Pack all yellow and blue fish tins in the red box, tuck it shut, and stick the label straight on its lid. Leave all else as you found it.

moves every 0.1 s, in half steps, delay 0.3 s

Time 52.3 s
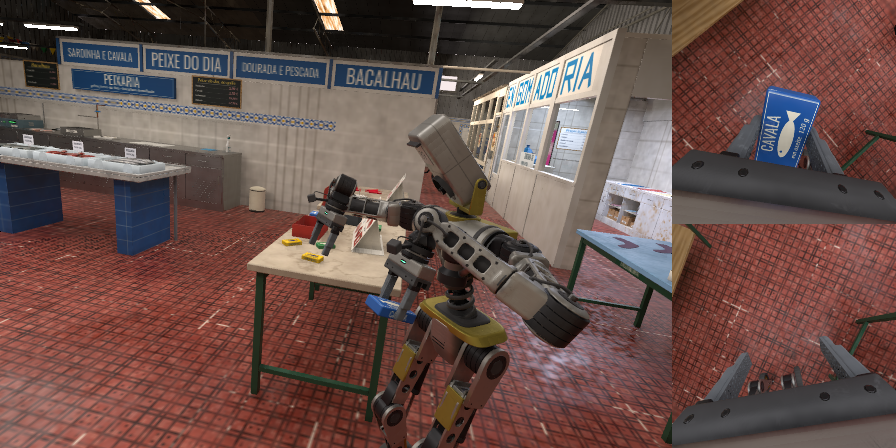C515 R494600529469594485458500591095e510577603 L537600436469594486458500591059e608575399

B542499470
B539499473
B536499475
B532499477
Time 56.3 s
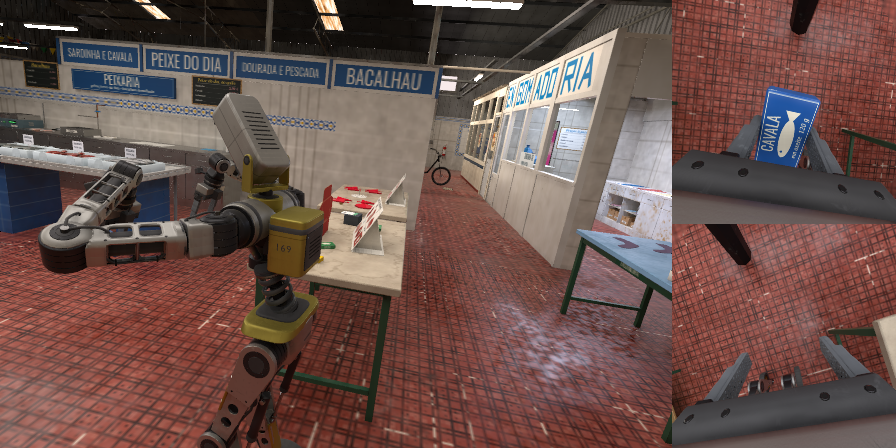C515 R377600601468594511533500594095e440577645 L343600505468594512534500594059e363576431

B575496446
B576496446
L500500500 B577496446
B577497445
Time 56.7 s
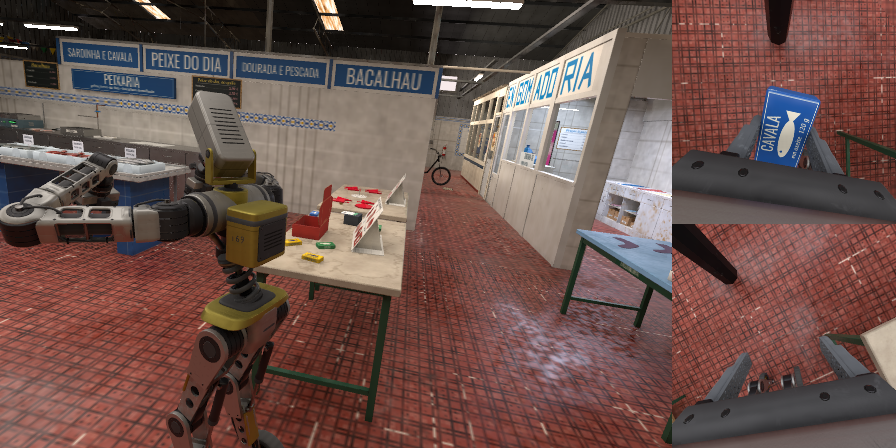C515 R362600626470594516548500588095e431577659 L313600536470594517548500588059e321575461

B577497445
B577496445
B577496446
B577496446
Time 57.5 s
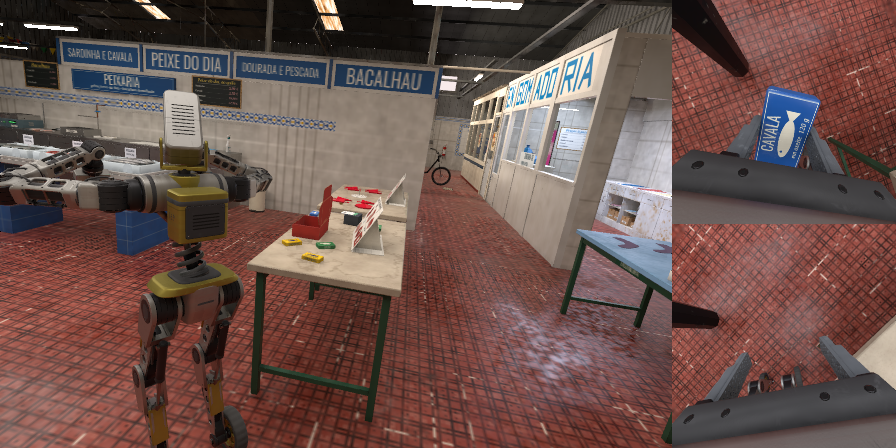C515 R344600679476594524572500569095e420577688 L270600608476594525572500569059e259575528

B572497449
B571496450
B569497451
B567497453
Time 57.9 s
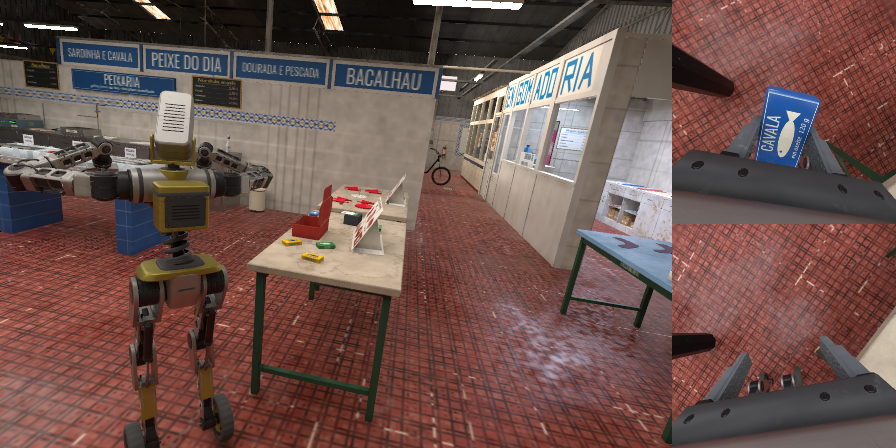C515 R342600711481594528583500555095e418577708 L257600655481594529583500555059e229575584

B565497454
B563497455
B561498457
B558498459
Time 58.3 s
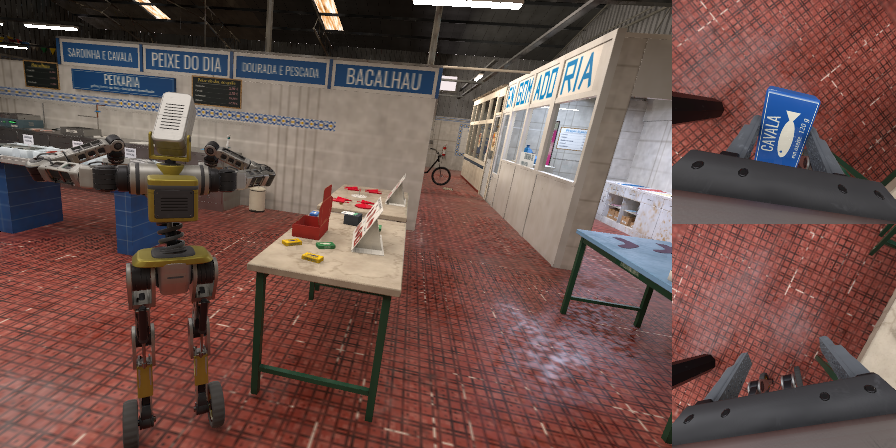C515 R344600734484594530590500544095e419577720 L252600689485594531590500544059e217575617

B556498460
B553498462
B550499464
B547499466
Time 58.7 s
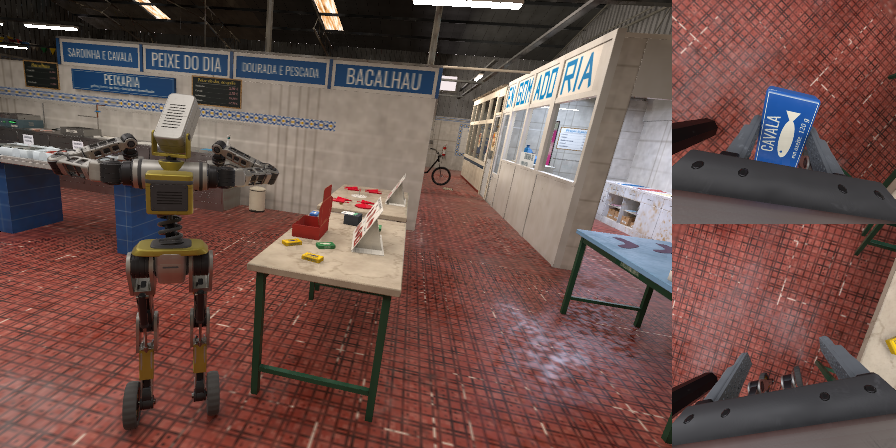C515 R350600760489594532595500531095e422577737 L252600728489594533595500531059e207575667

R499500498 B545499468
B542499471
B538499473
L499498498 B535499475
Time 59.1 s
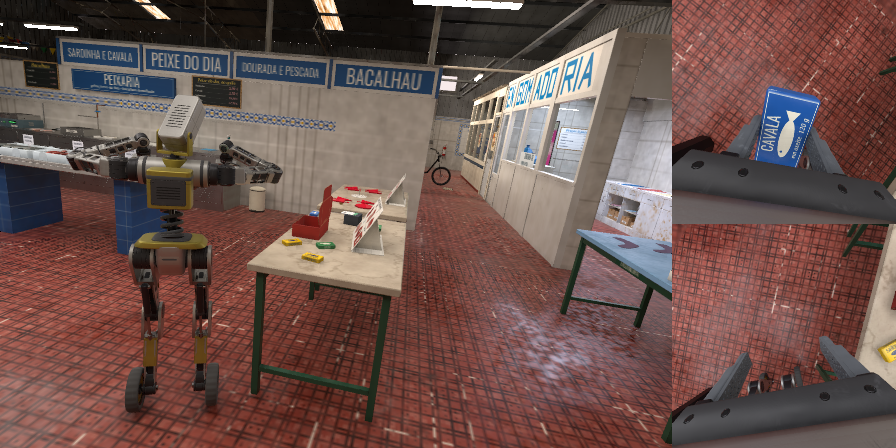C515 R356600777492594533598500521095e425577747 L256600756493594534598500521059e204575700

B532499478
B528499480
B524500483
L500498496 B521500485
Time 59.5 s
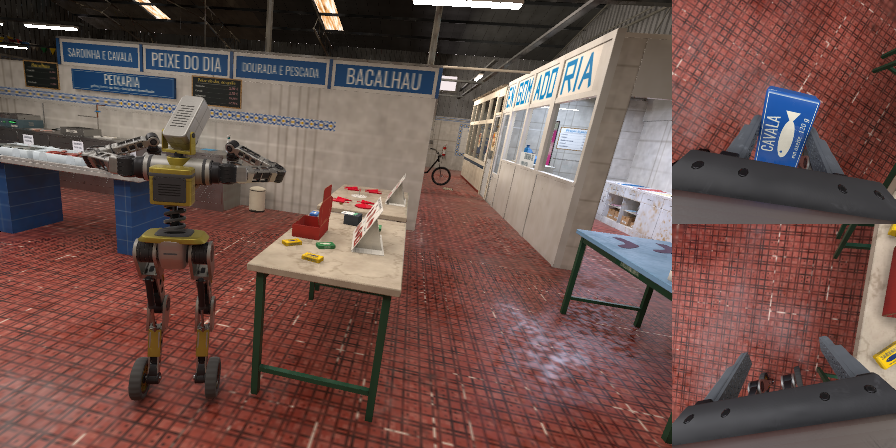C515 R361600790495594534599501514095e429577755 L260600776495594534599500513059e204575724

B517500488
R498500501 B514500490
B510500493
B506500496
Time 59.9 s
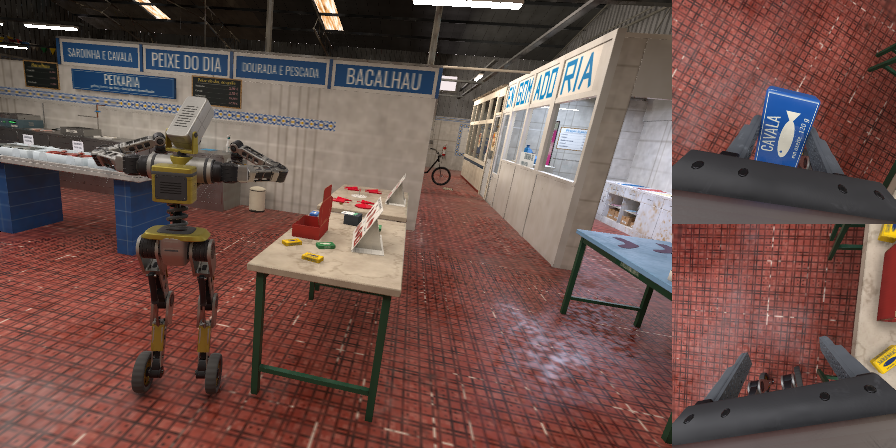C515 R365600797496594534600500510095e430577758 L263600787497594534600500509059e205575736

hold
hold
hold
hold
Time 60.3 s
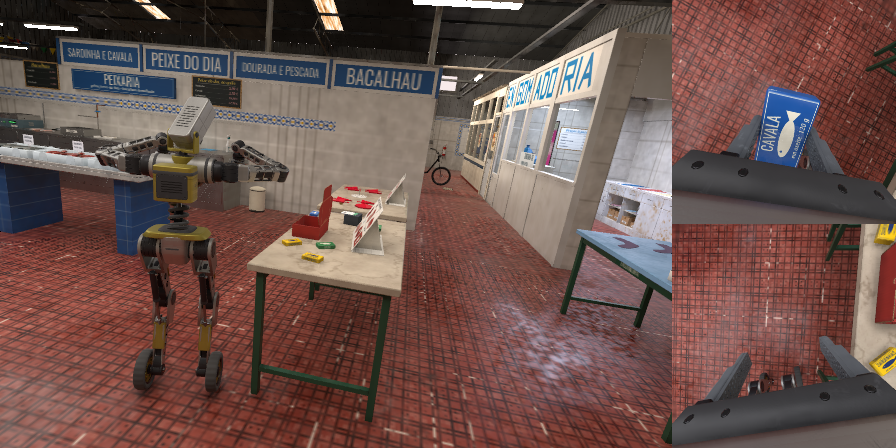C515 R366600800497594534600500508095e431577760 L264600792497594534600500507059e206575743

hold
B503500504
B513500515
B528501531
R497502506 L497502504 B542502546
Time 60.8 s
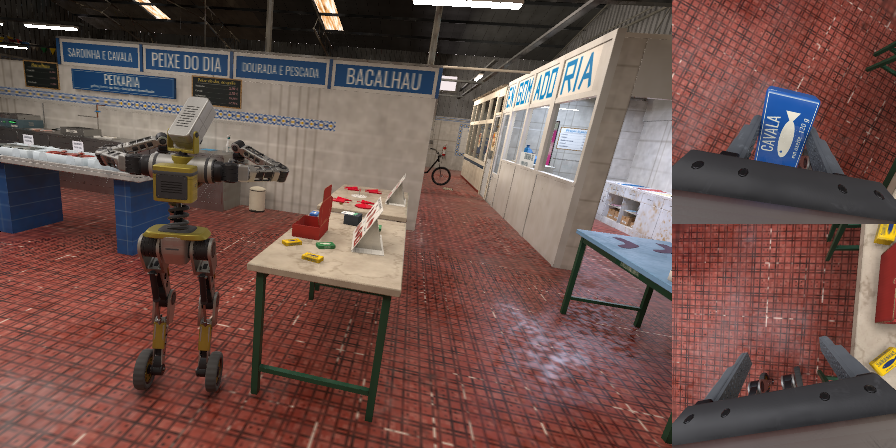C515 R366600800497594534600500508095e431577760 L264600792497594535600500508059e206575743

B552503558
B558503565
L497500499 B560503568
B559503566
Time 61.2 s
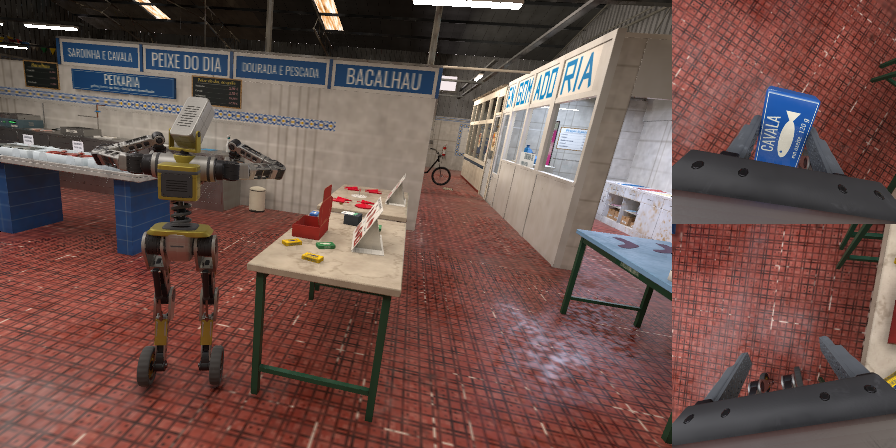C515 R353600817493594533598501518095e424577779 L252600798494594534598500518059e200575743

B553503559
B543503549
B531502535
L503496498 B517500519
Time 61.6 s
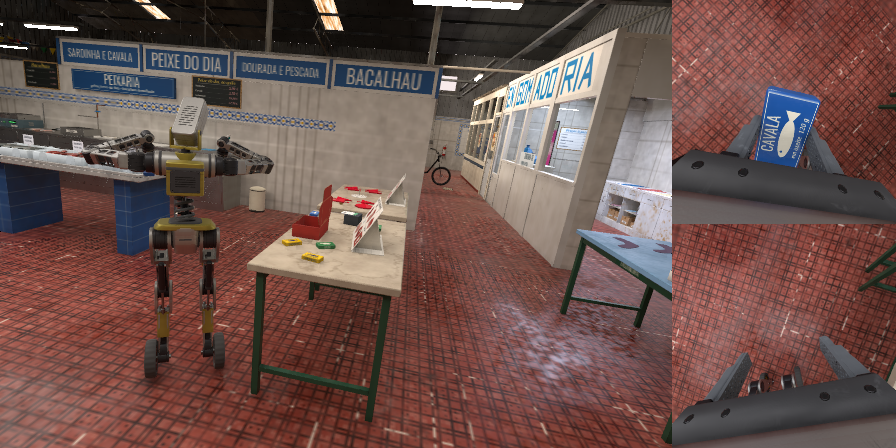C515 R323600846487594531593500537095e400577823 L228600807487594532593500537059e188576743

hold
R505500497 L506496499 B501500495
B504500489
B508500484
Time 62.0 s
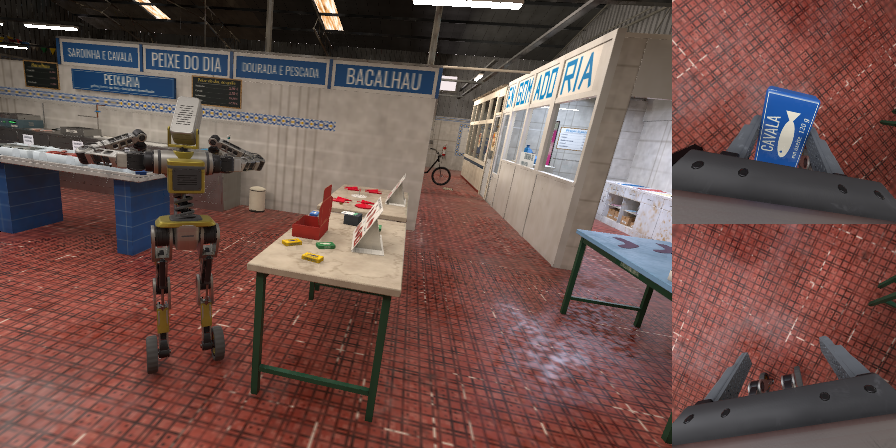C515 R307600857484594530589500545095e383577845 L216600810485594531589500545059e181576742

B511500480
R503500501 B514500474
B517500469
L499500503 B520499464
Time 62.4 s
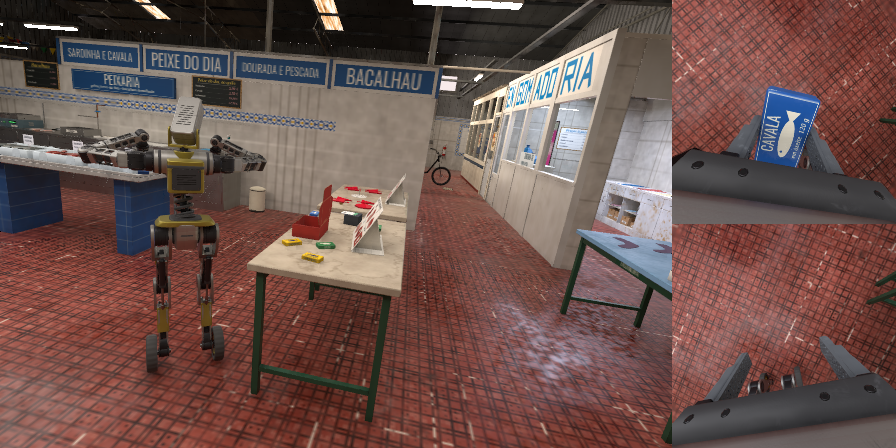C515 R312600859486594531591500541095e387577844 L219600816486594532591500541059e180575751

B522499460
B524499455
R502500499 B526499450
B528498445
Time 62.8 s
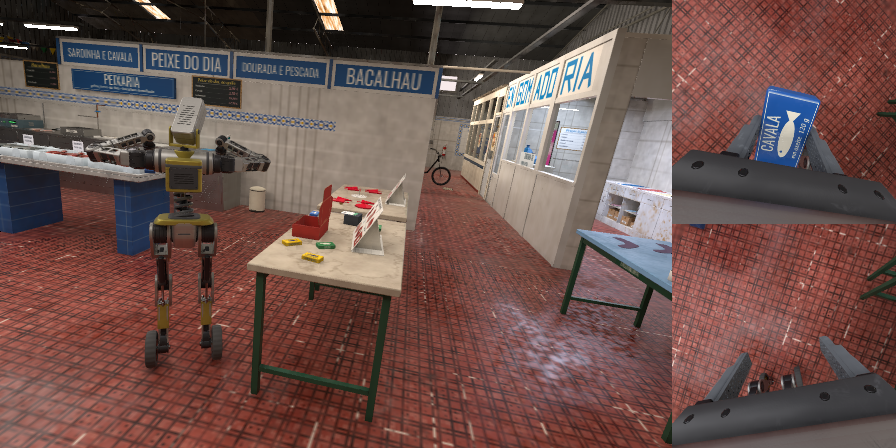C515 R321600865489594532595500532095e394577842 L224600833489594533595500531059e179575772

L503500501 B530498442
B532498438
B534498434
B536498430
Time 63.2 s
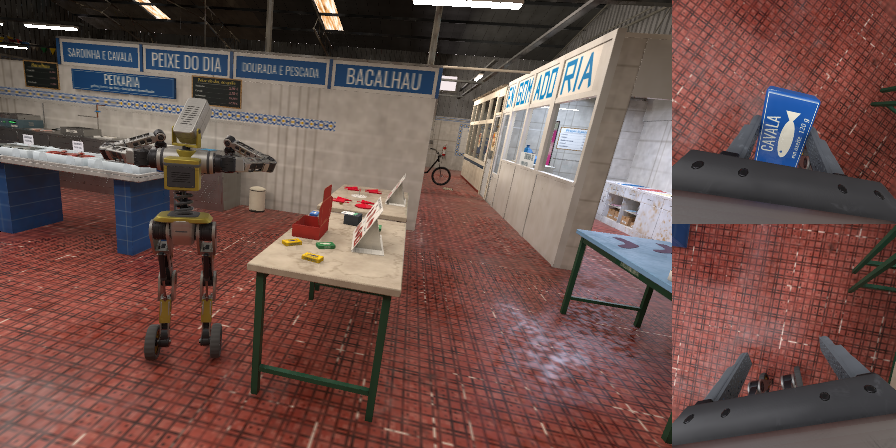C515 R337600872494594534599500516095e405577838 L236600856495594534599500516059e181576803

B538498428
B540498425
L501498502 B541497422
R502500499 B542497420
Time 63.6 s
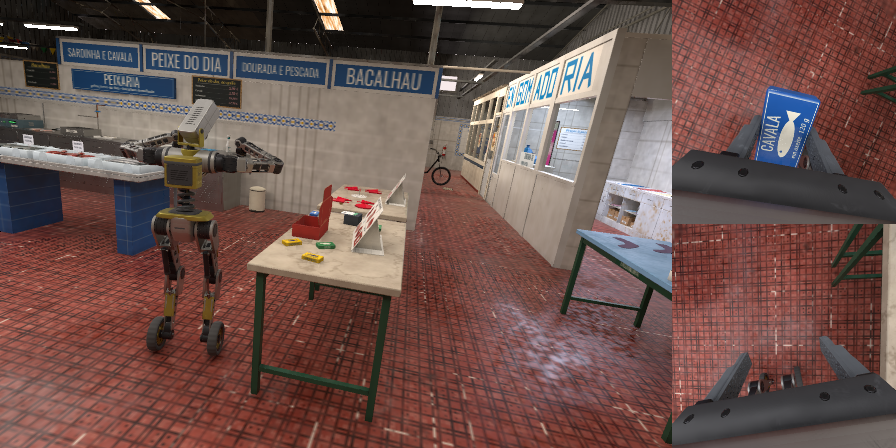C515 R358600878501594534600501495095e417577831 L255600883502594534600500495059e191576843

B542496418
B543496416
B544496415
B545497414
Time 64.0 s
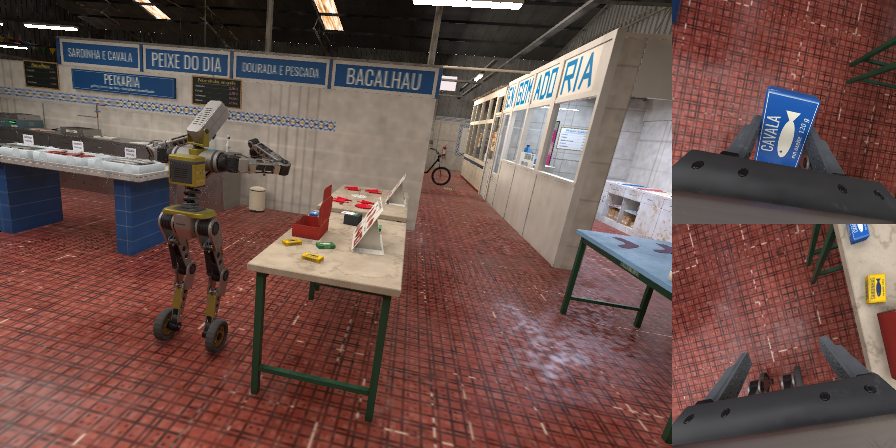C515 R383600880509594533596500472095e430577820 L285600909510594533596500472059e213575885

B545497413
B546497412
B546496412
B545496413
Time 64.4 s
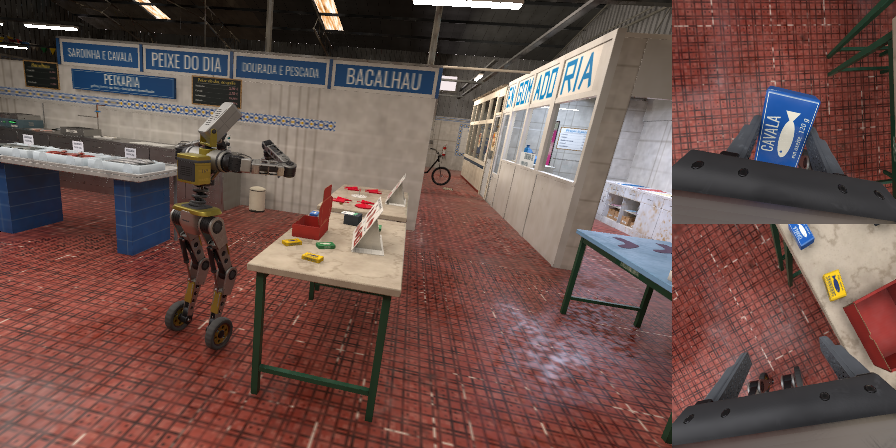C515 R407600875516594530587500451095e438577808 L317600926517594530587500451059e237575914

B545496414
B544497415
B544497416
B543497417
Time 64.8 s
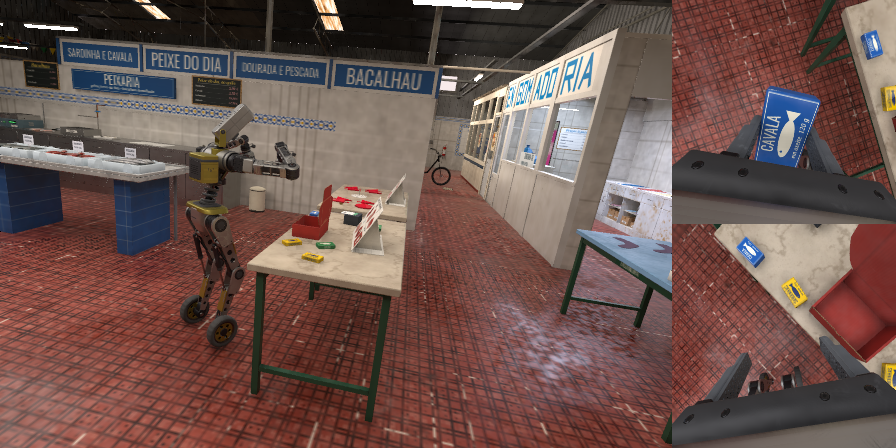C515 R435600862524594524569501428095e445577787 L364600936525594524569500428059e290575951

B542497419
B541497421
B540497424
B538497426
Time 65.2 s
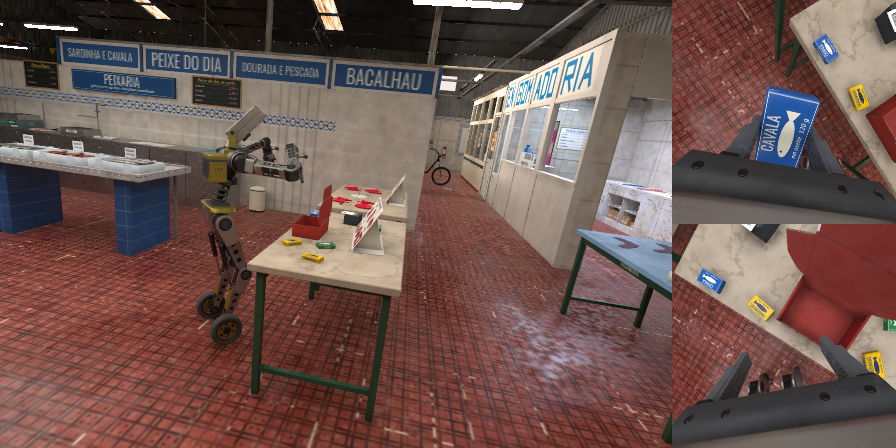C515 R455600845529594517549501413095e446577769 L405600934530594517549500413059e336575967

B536497430
B535498433
L497498499 B533498437
B531499440
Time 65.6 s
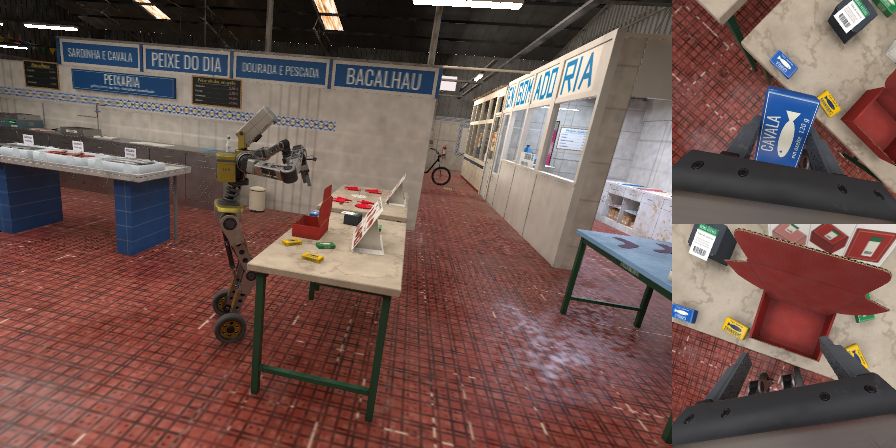C515 R468600825532594510529501404095e443577753 L439600924533594510528500404059e380575971

R500500500 B529499444
B527499448
B524499453
B522499458
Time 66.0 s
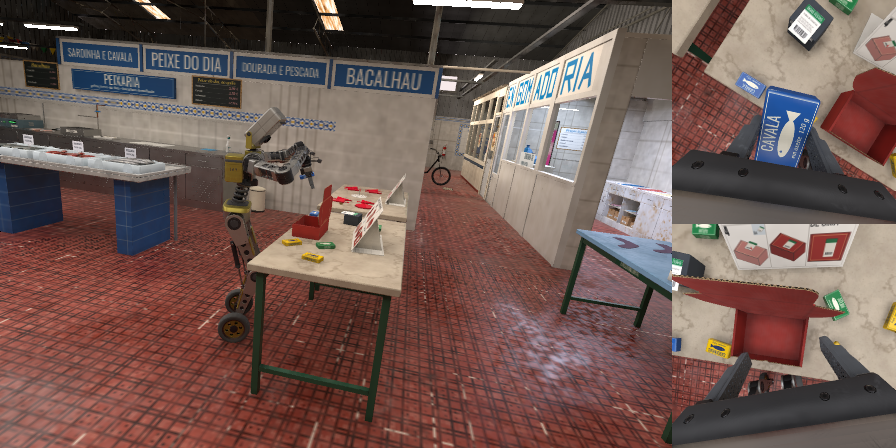C515 R475600810534594505513501401095e440577744 L462600911534594504513500401059e407575968

B520499463
B517499467
R501500502 B514500472
L498498501 B512500478
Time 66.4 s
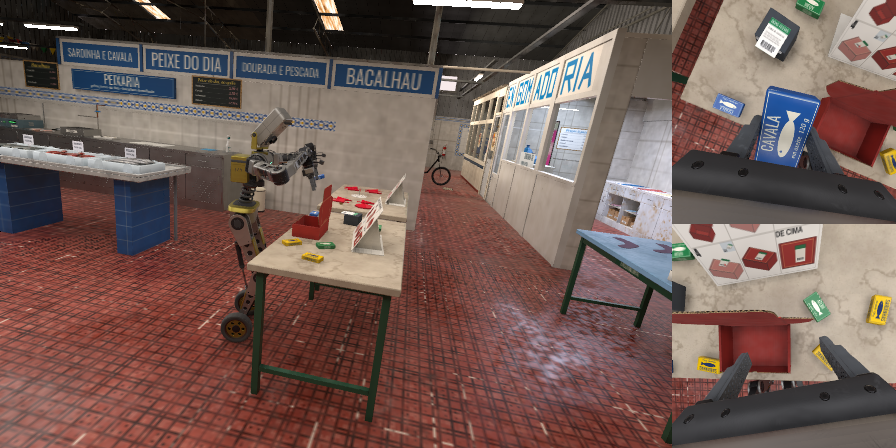C515 R479600796534594500499501400095e435577735 L480600898534594500499500400059e435575962

B509500483
L499500503 B506500488
B503500493
hold
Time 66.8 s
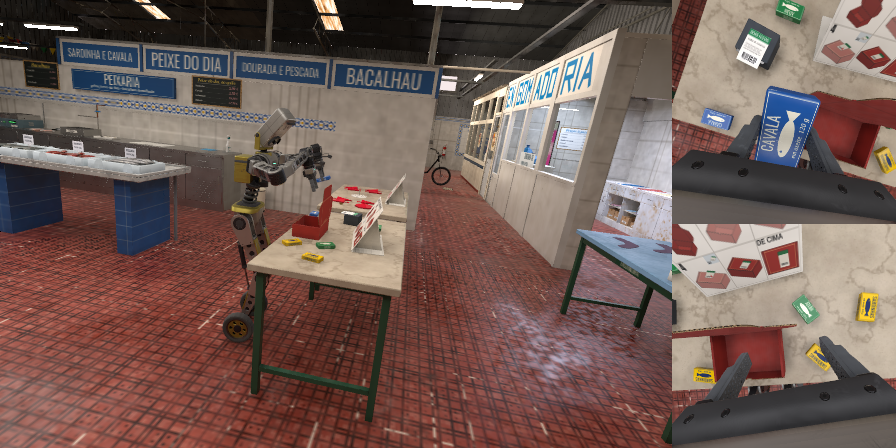C515 R481600787534594497491500400095e431577730 L491600889534594497491500400059e453575955

hold
hold
hold
R483536486498488505500 L494530469501502506500
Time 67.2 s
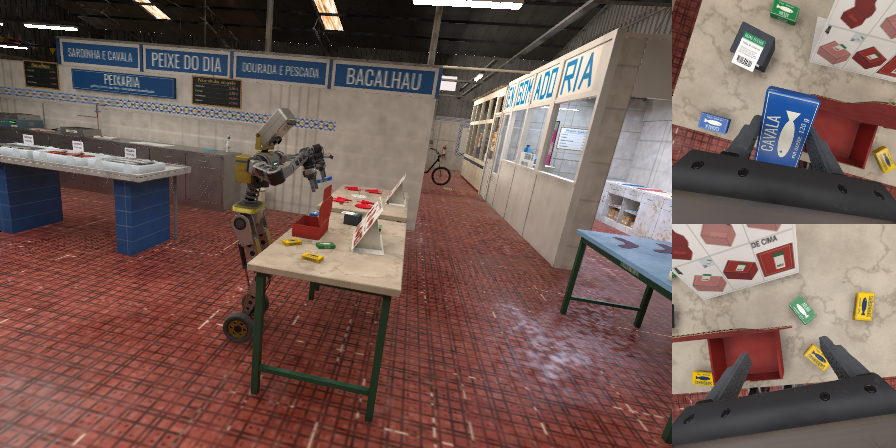C515 R481600786534594497490500401095e431577729 L492600888534594496489500401059e455576955

R465572474498474513500 L487562439502504512500
R458588466495470516500 L484576422503504514500
R458586466495470516500 L482574423502504515500
R457584469497470515500 L483574427502504515500
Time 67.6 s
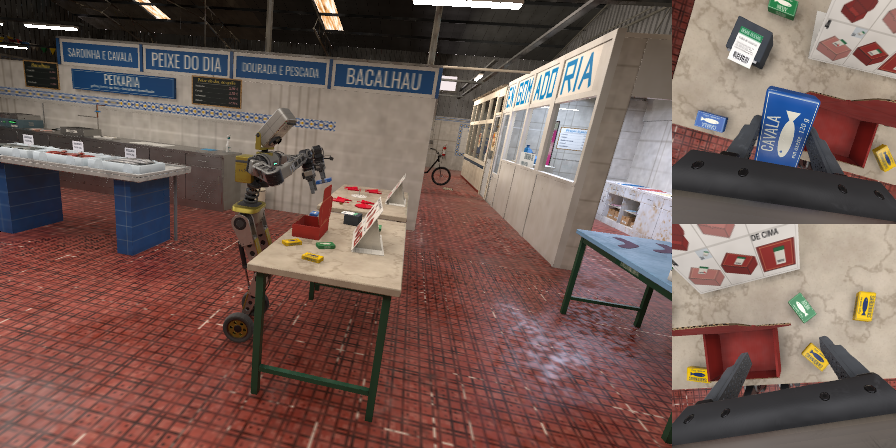C515 R478608784530595499499499400095e425580726 L490607882530595497488500401059e458578950

R457584469497470515500 L484574426502504515500
R456586467495468516500 L483574425503504517500
R458586466494470515500 L483574425503504517500
R458584466496470514500 L483572425502504515500
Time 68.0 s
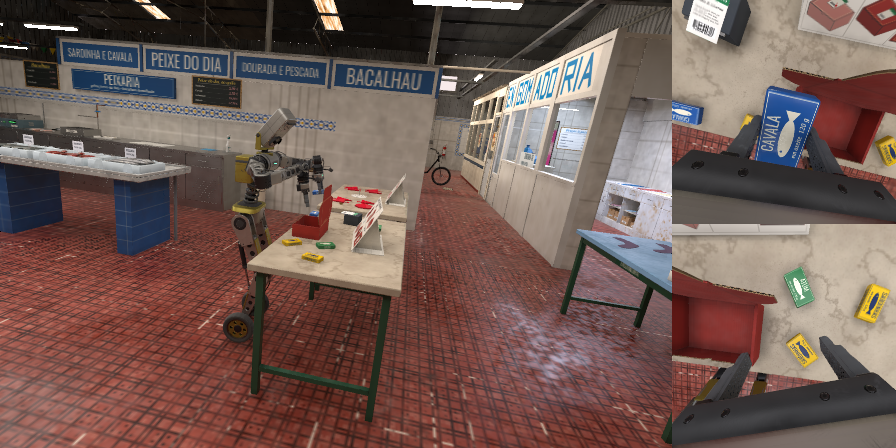C515 R470624777520598501519498402095e415583722 L487621868520598498486501401059e465584940

R459582468497470515500 L484572426501504513500
R459580468497472515500 L484570429501504513500e509530433
R464572472496474514500 L486564437501504513500
R475548480498482508500 L491540459500502509500
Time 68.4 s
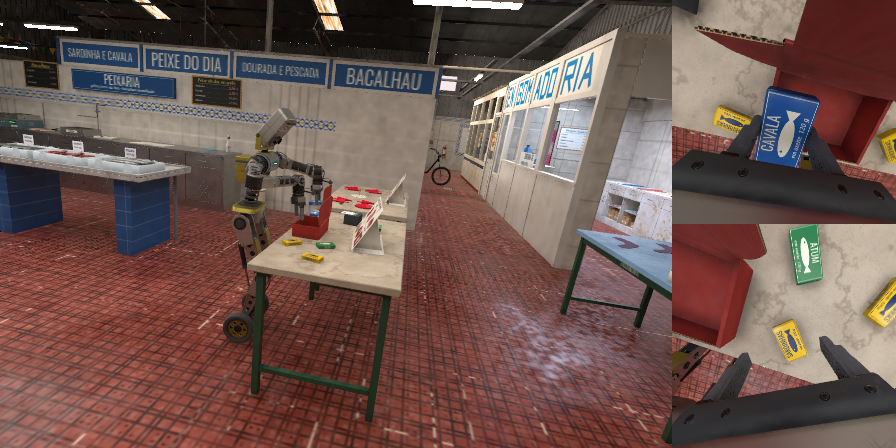C515 R461642770509600502541498409095e405585719 L484637851508600499483501401059e470592925

R489520492499492503500 L497516481
R497504499
L499500498
hold
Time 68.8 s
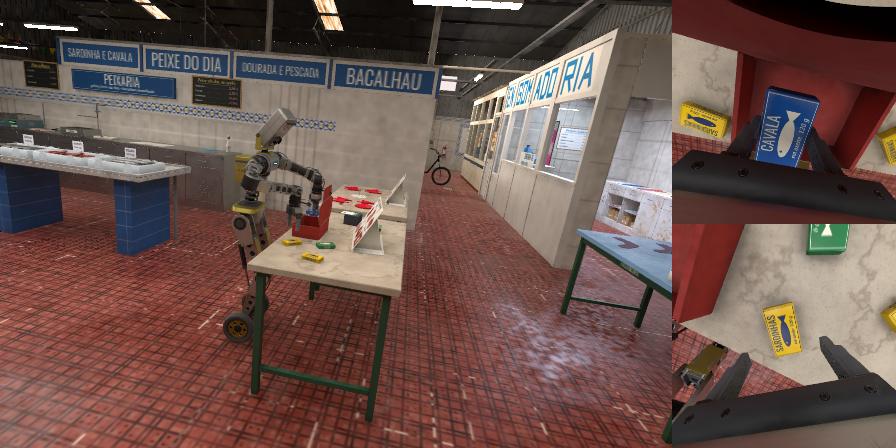C515 R454655765500600501555500417095e401586719 L481648840500600500481500402059e471598912

R500500500
R500504500 L501504502
R500532500 L501532502
R501560502 L503562501
R502572503 L502578499500502500500
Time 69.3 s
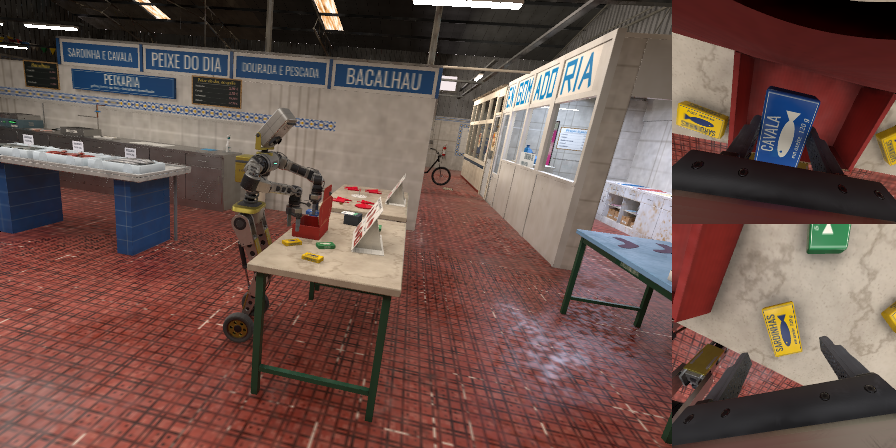C515 R454655765500600500555500417095e400586719 L481649840500600500481500402059e471599911

R501570502 L502578499
R500566500e518518508 L500576500
R500558500e513518507 L500570500
R502534499e507514505 L501554502
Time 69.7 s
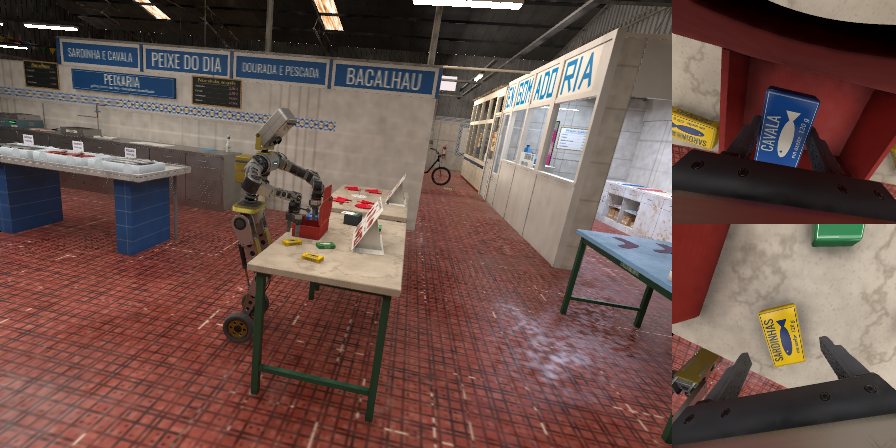C515 R454668766500600500555500417095e403591720 L482662840500600500480500402059e469606911

R498512501 L500534500
R500500500 L500516500
hold
hold
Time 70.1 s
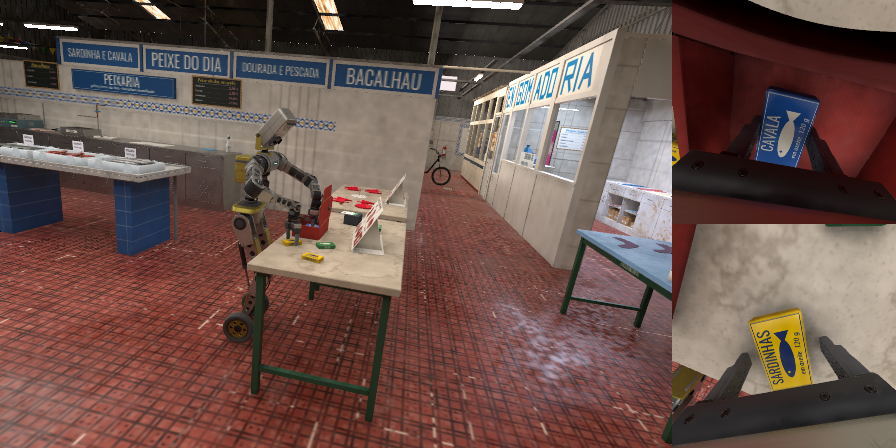C515 R454678766500600500555500417095e405594721 L482675840500600500480500402059e467610910

R500500500498500501460 L500500500500500500517
R500500500498500501460
R500500500500500500460
R500500500502500499460
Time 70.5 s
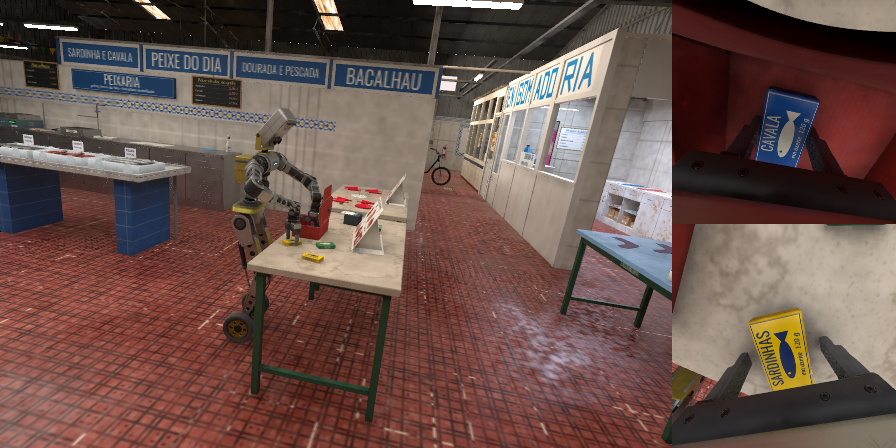C515 R454678766500600500555500417095e405594721 L482677840500600500480500402059e466611910

R500500500500500500490
R500500500500500500490
R500500500500500500490
hold
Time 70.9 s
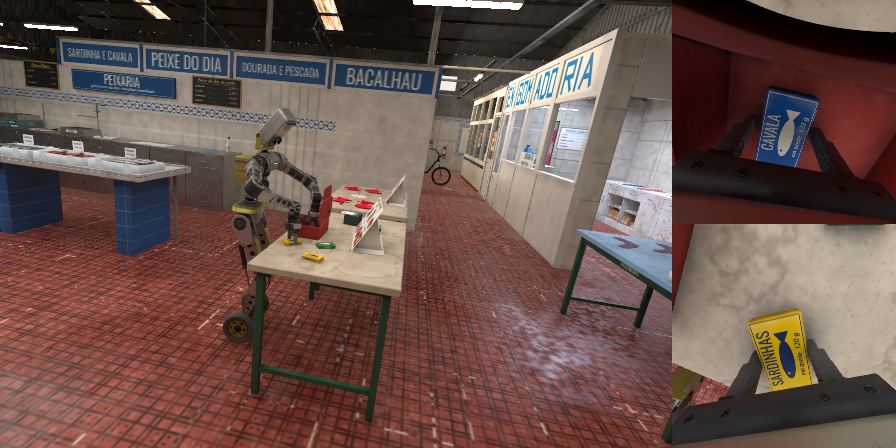C515 R454678766500600500555500417060e405594721 L482677840500600500480500402076e466611910

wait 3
R500462500 L500456500
R501426502502502499500 L500412500e520458507
R506412510500506500500 L499394503500502500500
R510418522500510500500 L495406507501508502504
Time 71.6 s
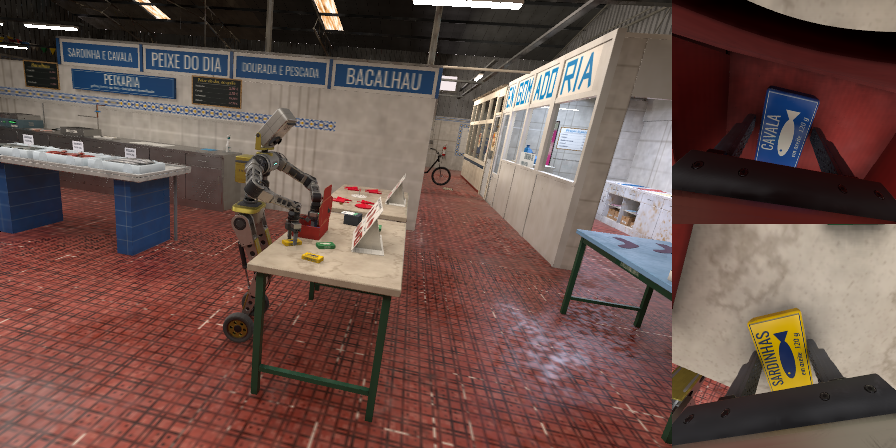C515 R454677766500600500555500417060e405593721 L482676840500600500480500402076e467610910

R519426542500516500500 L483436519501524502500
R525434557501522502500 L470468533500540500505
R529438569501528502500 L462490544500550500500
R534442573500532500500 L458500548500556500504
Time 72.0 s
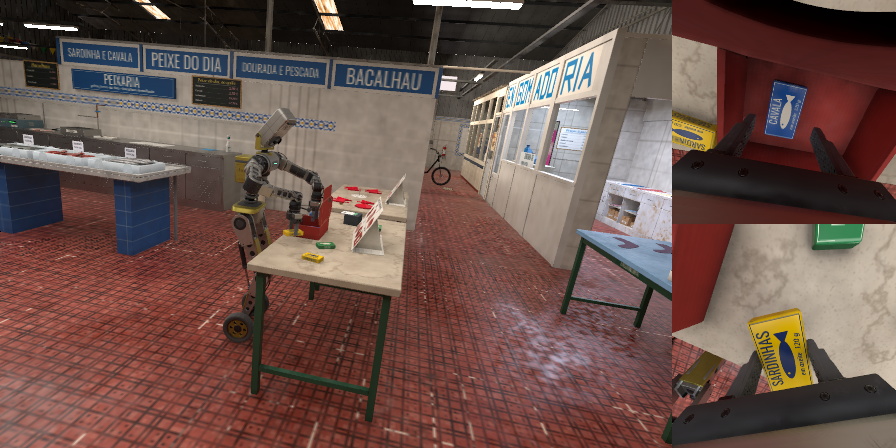C515 R456659769501600500550500414060e406589720 L481655841500600500476500403080e470601913

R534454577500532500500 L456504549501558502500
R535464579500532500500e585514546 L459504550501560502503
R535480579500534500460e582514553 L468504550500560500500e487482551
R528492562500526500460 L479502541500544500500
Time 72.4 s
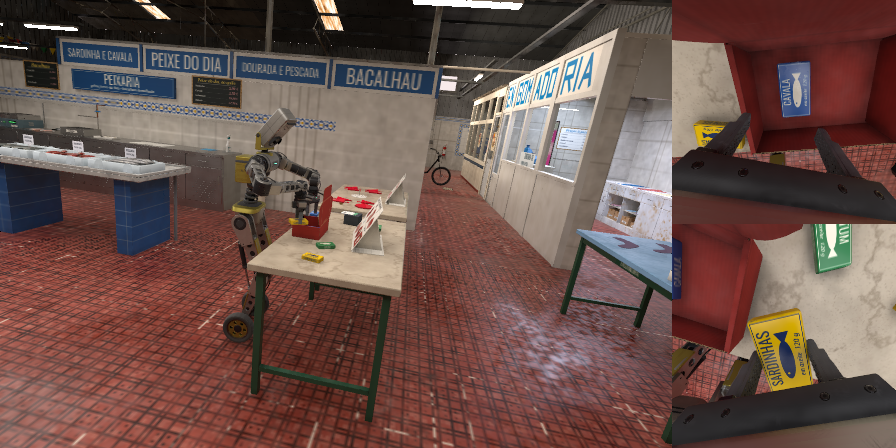C515 R461648782500600500534500406060e417592724 L474653849501600499446500416089e469600921

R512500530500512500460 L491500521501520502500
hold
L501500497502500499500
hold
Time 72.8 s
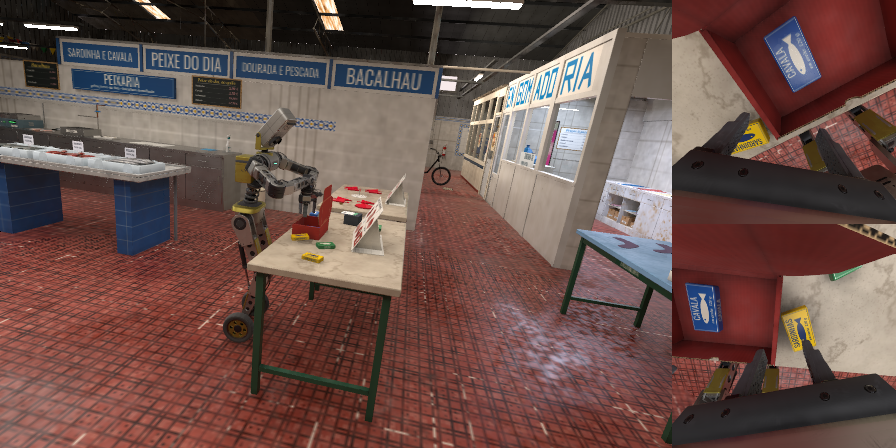C515 R468643798500600500512500401050e433595735 L467654859500600499417500444092e466597931

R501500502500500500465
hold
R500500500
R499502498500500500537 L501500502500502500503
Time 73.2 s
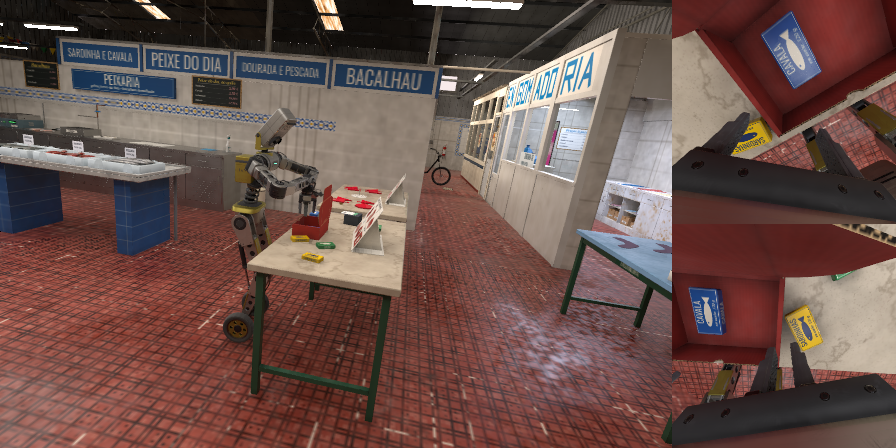C515 R468643798500600500511500401006e434596735 L467654860500600500416500446092e466597932

R486520478500490500500 L501500518500516500500
R470542450500476500540 L501502538500536500500
R460556433500470500540 L500502550500548500500
R458556432500470500534 L502504554500550500500
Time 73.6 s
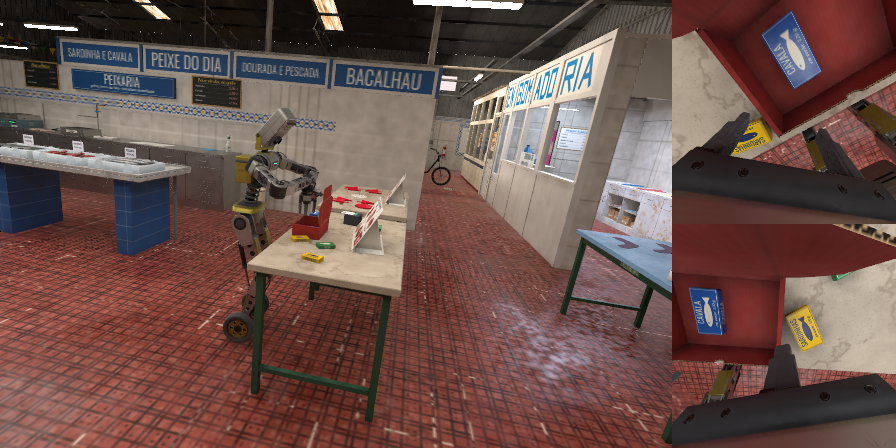C515 R468643798500600500511500401000e434596735 L467654860500600500415500447092e466597932

R470538455500478500500 L502504554500550500500
R488514482 L504502553500550500500
L504502553500550500500
L503504555501550502500
